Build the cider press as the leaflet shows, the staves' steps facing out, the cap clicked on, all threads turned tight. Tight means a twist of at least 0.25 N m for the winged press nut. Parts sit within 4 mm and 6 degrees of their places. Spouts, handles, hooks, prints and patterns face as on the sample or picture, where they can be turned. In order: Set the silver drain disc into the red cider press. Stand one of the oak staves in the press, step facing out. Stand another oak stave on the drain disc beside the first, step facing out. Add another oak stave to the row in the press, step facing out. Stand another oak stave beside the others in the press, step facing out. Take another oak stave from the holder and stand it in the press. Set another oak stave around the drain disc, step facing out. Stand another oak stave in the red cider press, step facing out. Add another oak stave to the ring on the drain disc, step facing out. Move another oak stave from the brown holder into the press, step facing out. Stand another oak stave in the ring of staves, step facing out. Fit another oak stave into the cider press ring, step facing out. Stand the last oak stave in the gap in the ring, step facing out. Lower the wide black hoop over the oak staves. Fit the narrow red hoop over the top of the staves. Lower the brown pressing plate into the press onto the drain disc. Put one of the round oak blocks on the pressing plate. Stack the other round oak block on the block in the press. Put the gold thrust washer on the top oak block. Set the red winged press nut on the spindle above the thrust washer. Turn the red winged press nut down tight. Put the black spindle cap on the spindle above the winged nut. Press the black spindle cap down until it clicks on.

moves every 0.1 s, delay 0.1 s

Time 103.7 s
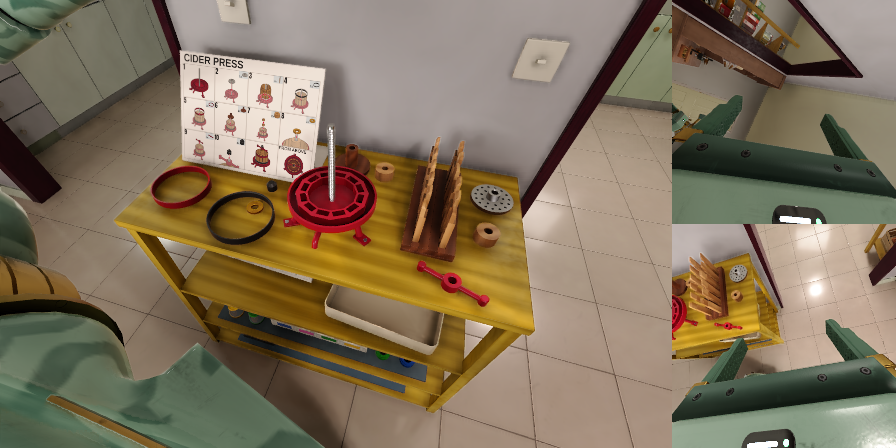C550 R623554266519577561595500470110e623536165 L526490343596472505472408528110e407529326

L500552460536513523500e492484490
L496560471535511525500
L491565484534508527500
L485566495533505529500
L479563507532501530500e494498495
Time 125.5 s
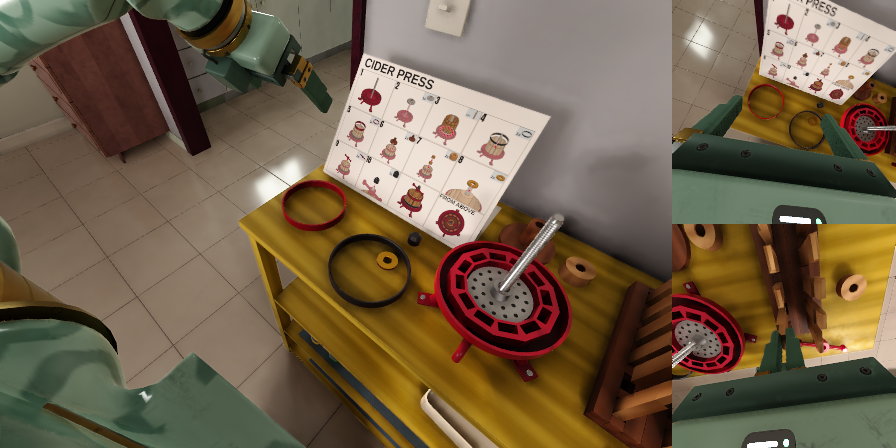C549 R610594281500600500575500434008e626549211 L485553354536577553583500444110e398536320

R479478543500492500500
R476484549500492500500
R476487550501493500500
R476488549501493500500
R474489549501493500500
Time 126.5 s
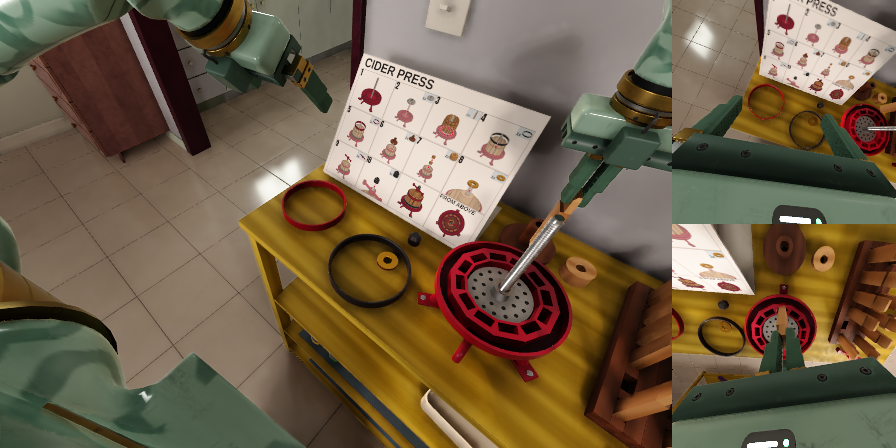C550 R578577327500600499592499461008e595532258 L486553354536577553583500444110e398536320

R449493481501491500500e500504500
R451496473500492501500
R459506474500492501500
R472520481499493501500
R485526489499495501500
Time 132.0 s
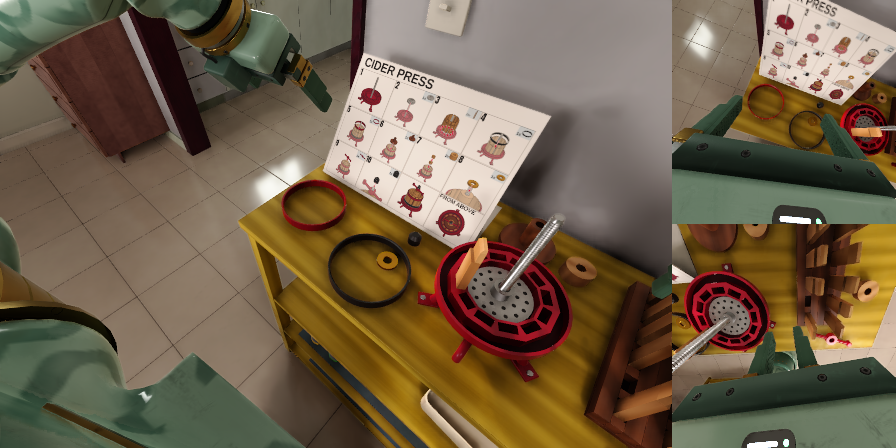C550 R601583291500600500582500443027e623541223 L485553354536577553583500444110e398536320

R538522496500508499500
R523529497500508499500
R509526499500505499500
R502517500
R500509500
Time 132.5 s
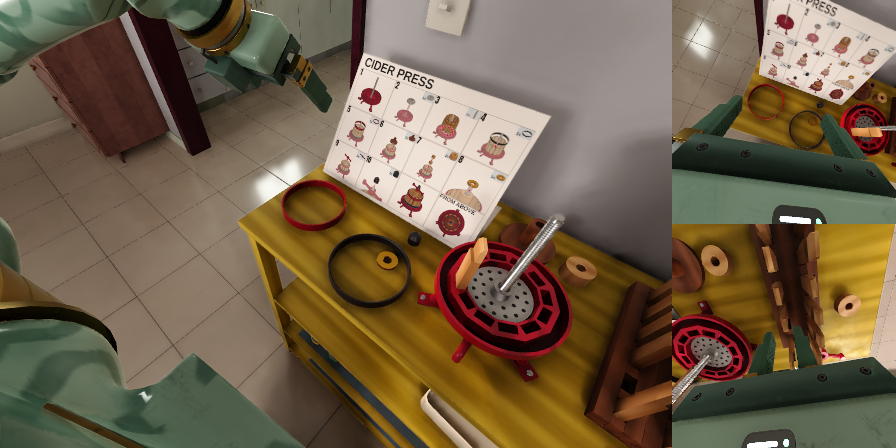C550 R618594288500600500574500432027e624547217 L485553354536577553583500444110e398536320

hold
hold
R499500500
R499500500500501500500
hold
hold
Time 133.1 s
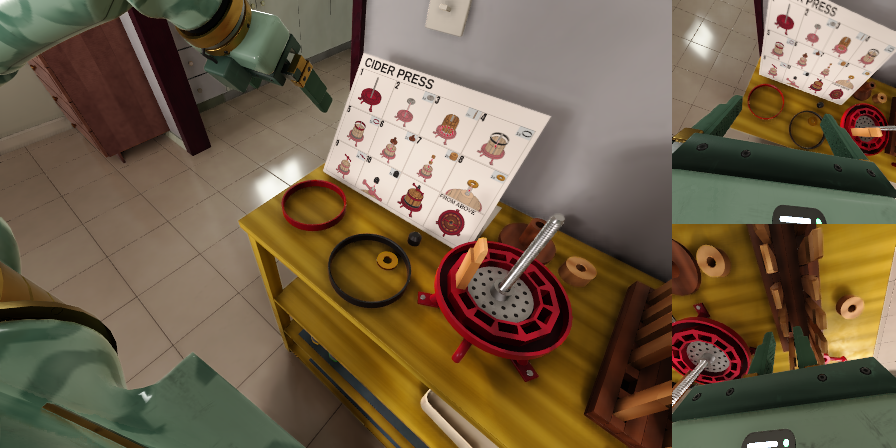C550 R618597289500600500573500432027e624548217 L485553354536577553583500444110e398536320

R500505499
R500511498
R500515498
R500517499
R500513500
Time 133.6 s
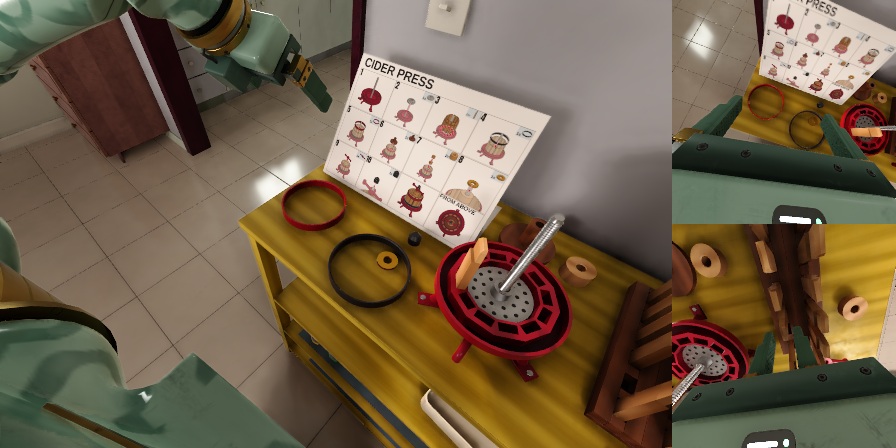C550 R618601288500600500573500432027e624550216 L485553354536577553583500444110e398536320

R499509500
hold
hold
hold
R500499499500500500474
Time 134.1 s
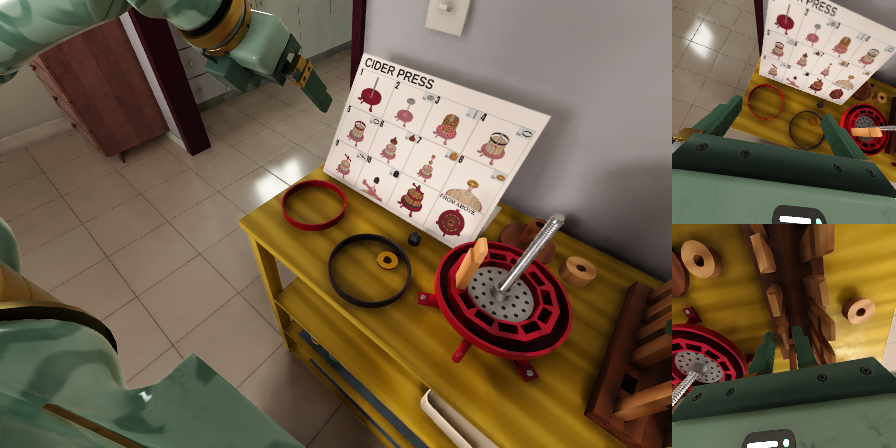C550 R618605288500600500573500432027e624552216 L485553354536577553583500444110e398536320

hold
hold
R500500500
R500496500
R500488500
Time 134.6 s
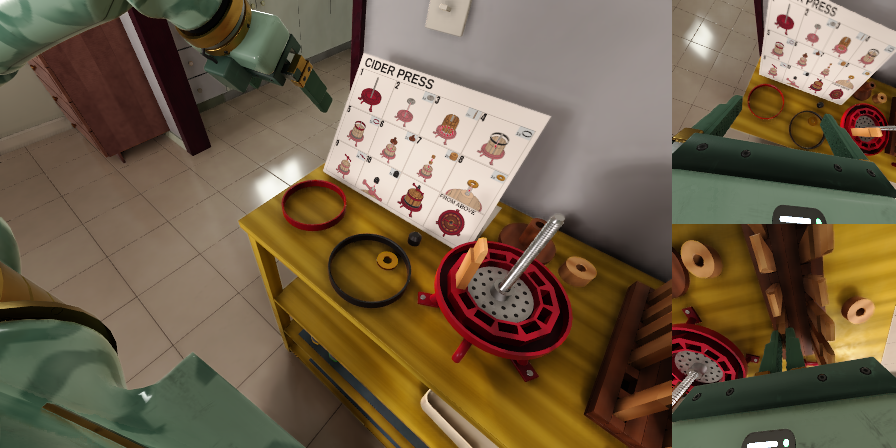C550 R618605288500600500573500432008e624552216 L485553354536577553583500444110e398536320

R499476500
R498464501
R491462511
R480468526
R471477537
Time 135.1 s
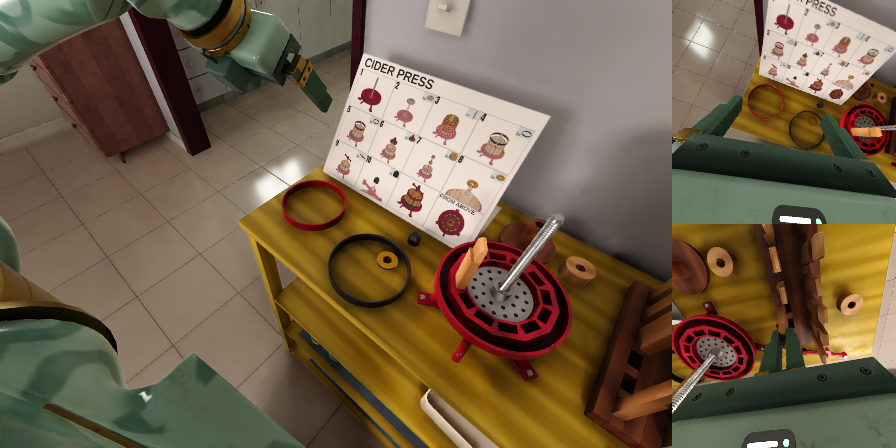C549 R615590292500600500573500432008e624545219 L485553354536577553583500444110e398536320

R467483542
R464486541
R461487538
R457488533e472496535
R453487527e471497533
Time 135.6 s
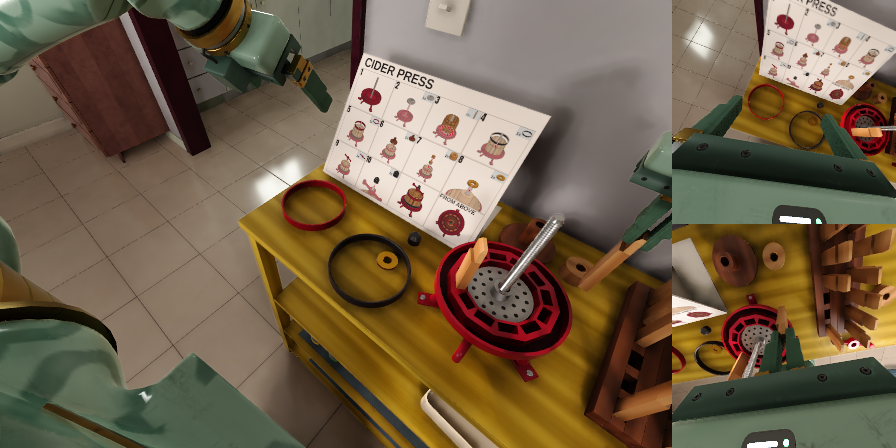C550 R597582313500600499573499432008e612539241 L485553354536577553583500444110e398536320

R450488520
R448488514
R447490510500499500500
R445491507
R453501505
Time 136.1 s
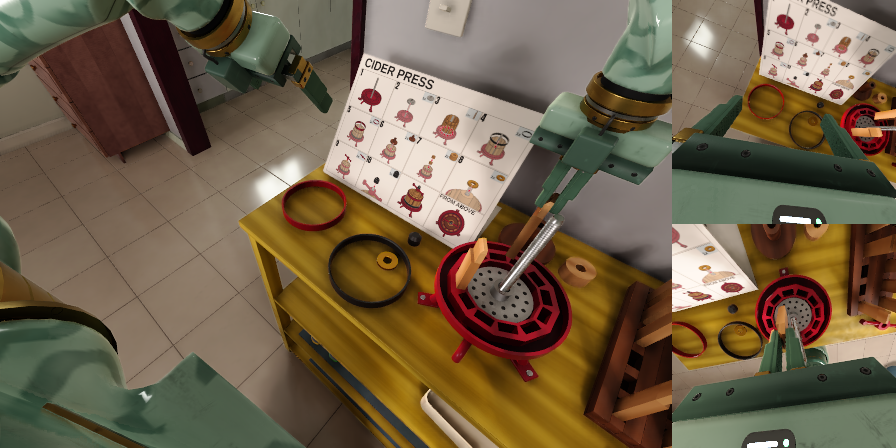C550 R569576322501600500574499432008e597536256 L486553354536577553583500444110e398536320

R467517503
R482524501
R493520500
R499512500
R501506500
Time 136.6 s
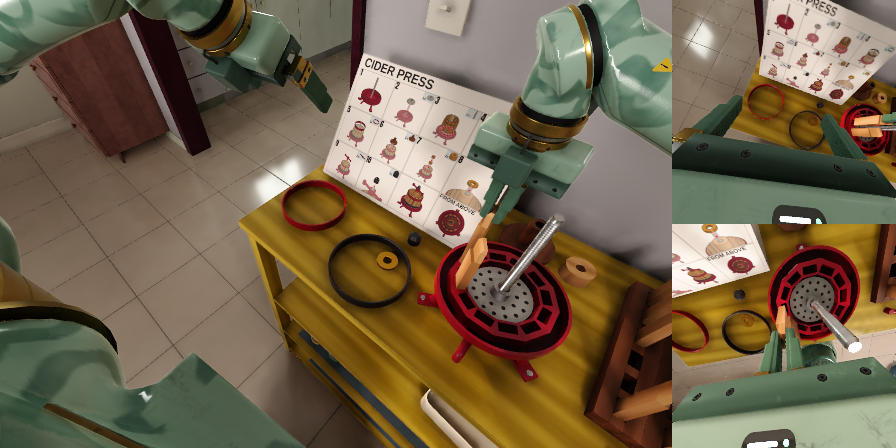C550 R557584324500600500574499432008e590541261 L486553354536577553583500444110e398536320

R501502500
hold
R500500499
hold
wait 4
R501501498
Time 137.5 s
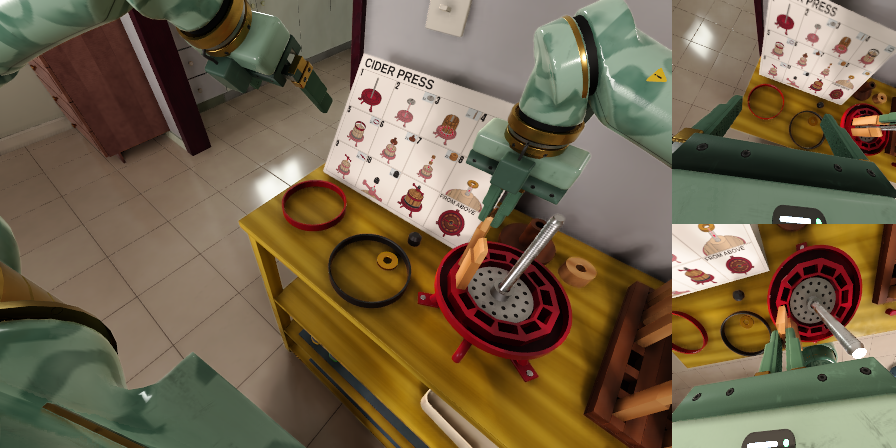C550 R557586324500600500574499432008e590542261 L486553354536577553583500444110e398536320

R502504497501500500500
R502505497
R500504498
R499504499
R498506499
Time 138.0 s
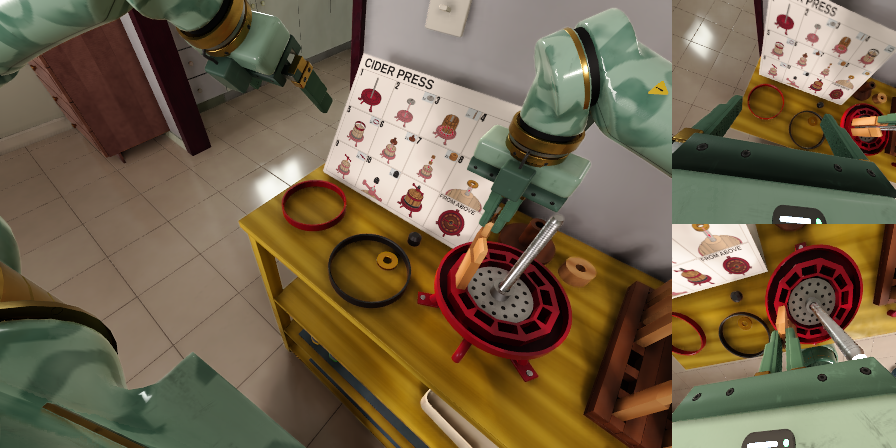C550 R557588323500600501574500432008e592544260 L485553354536577553583500444110e398536320

R499509499
R500510499
R500509500
R500507500
R500504500
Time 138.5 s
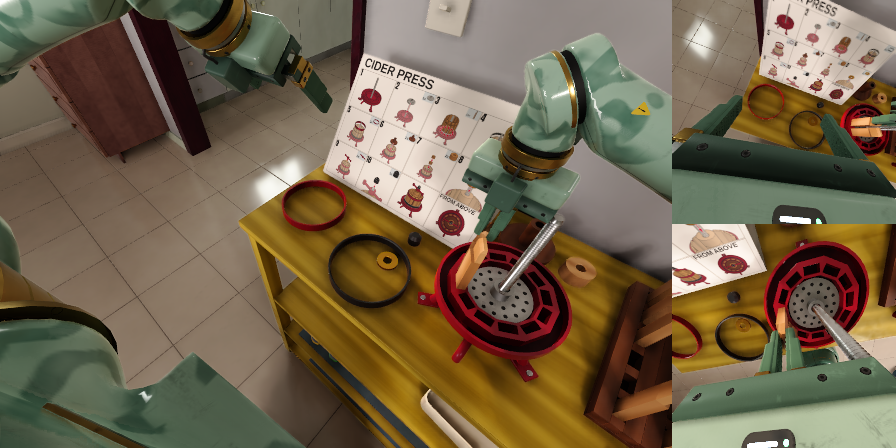C550 R557593323500600500574500432008e592547260 L486553354536577553583500444110e398536320

hold
hold
R500500499500500500519
hold
hold
hold
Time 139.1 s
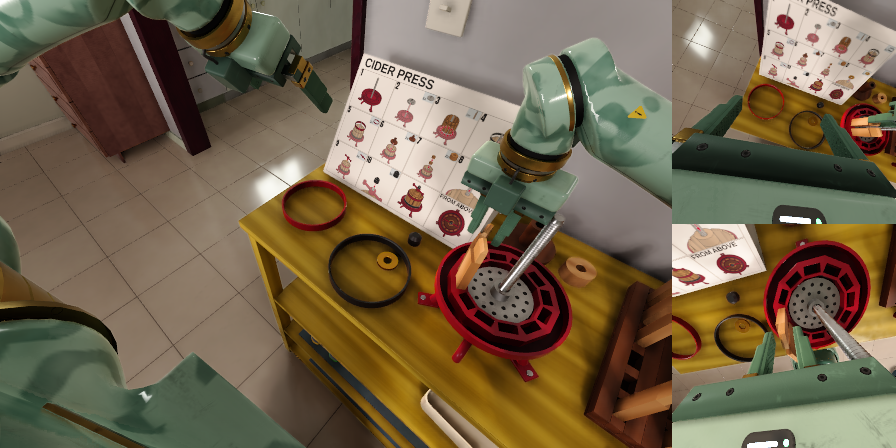C550 R557593323501600500574500432027e592547260 L486553354536577553583500444110e398536320

hold
hold
hold
hold
hold
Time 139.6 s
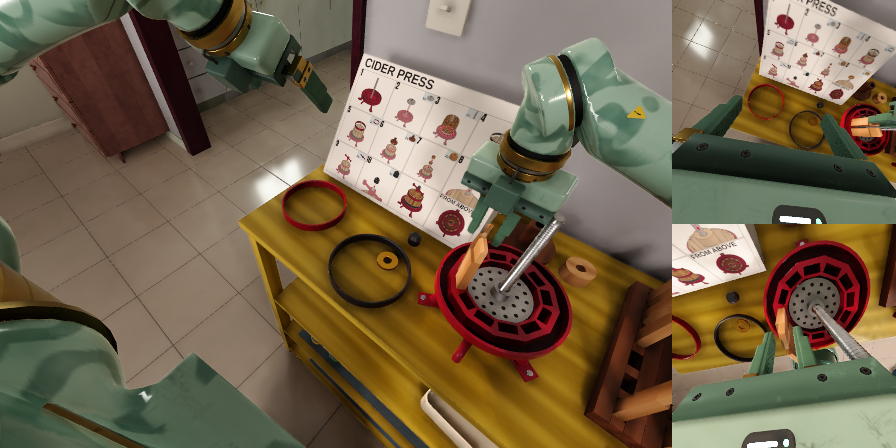C550 R557593323501600500574500432027e591547260 L486553354536577553583500444110e398536320

R500493500
R500484500
R501472500e500486501
R504465500
R519471506
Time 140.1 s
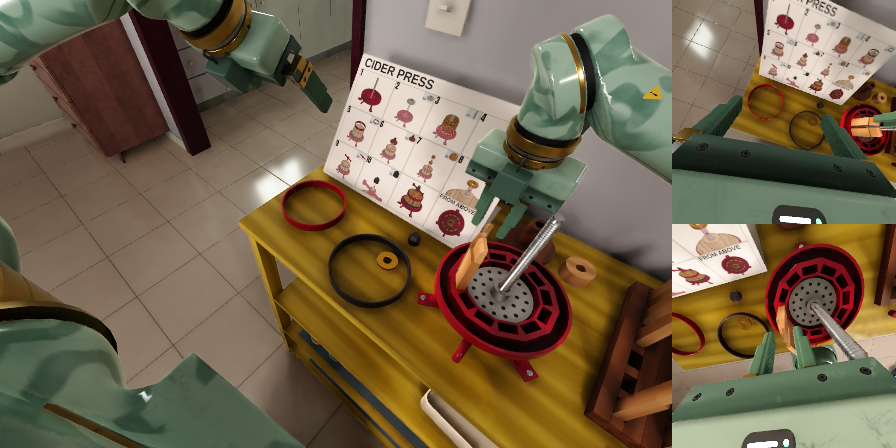C550 R557587323500600500574500432027e591543260 L485553354536577553583500444110e398536320

R536483511
R547494510
R550501505
R549504495
R548504486
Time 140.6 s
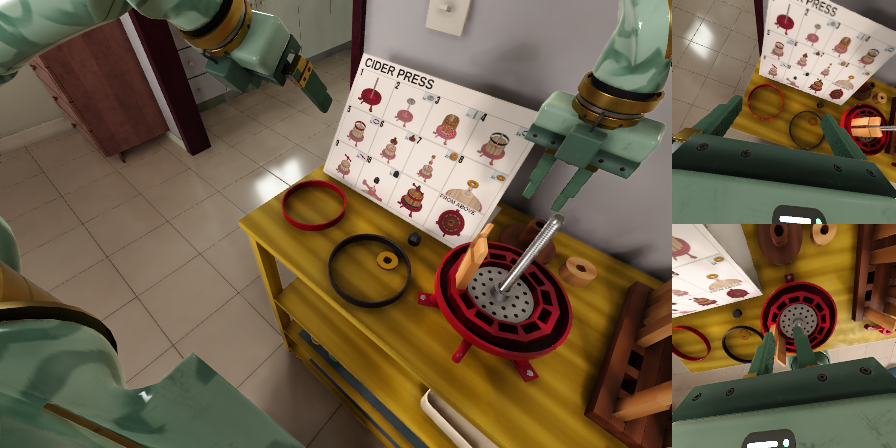C550 R576579327500600500574500432027e595536258 L485553354536577553583500444110e398536320

R546504478
R544505474
R542505471e528507470
R541504470
R541505470
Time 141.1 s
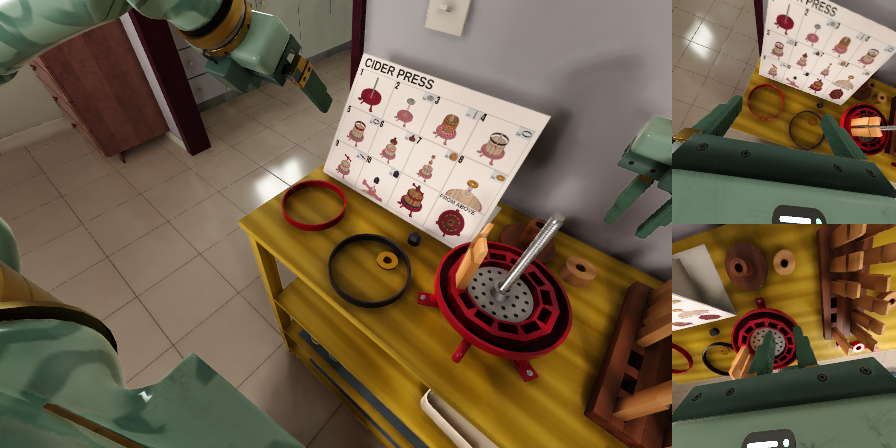C550 R600582315500600500574500432027e610538244 L486553354536577553583500444110e398536320

R541506470
R541509470
R538513472
R526521480500501500500
R514528489
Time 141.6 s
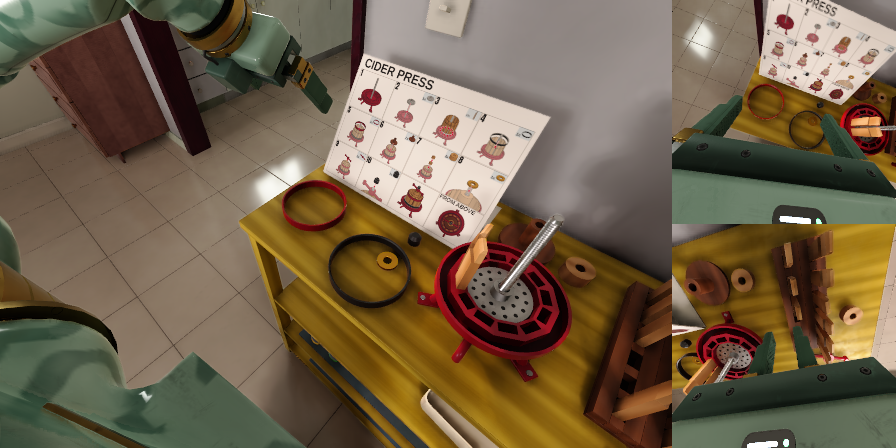C550 R622586300500600500574500432027e621541228 L486553354536577553583500444110e398536320

R505524496
R501516499
R500508500
hold
hold
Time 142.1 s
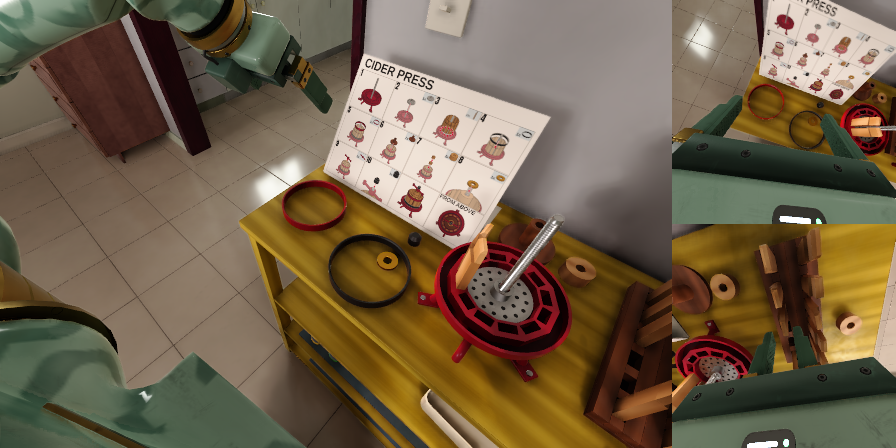C550 R626597297500600500573500432027e622547224 L486553354536577553583500444110e398536320

R499500499
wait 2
R500499500
hold
R500500500
R500505500
R500510499500499500500
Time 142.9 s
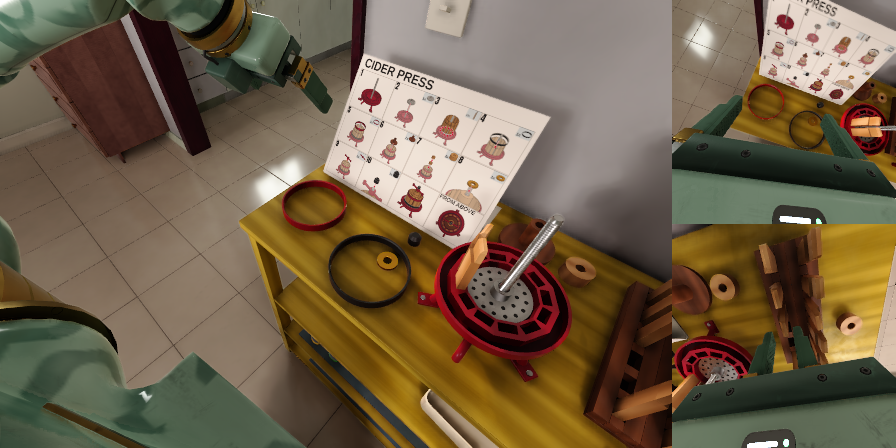C550 R626597297500600500573500432027e622547224 L486553354536577553583500444110e398536320

R500514499
R500516500
R500513500
R500508500
R500504499
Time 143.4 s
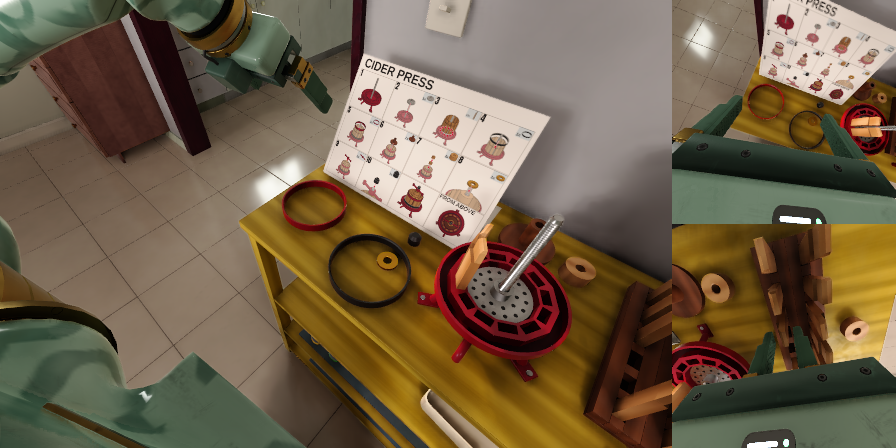C550 R626604297500600500574500433027e621550224 L486553354536577553583500444110e398536320

hold
hold
hold
R500499500500500500474
hold
hold
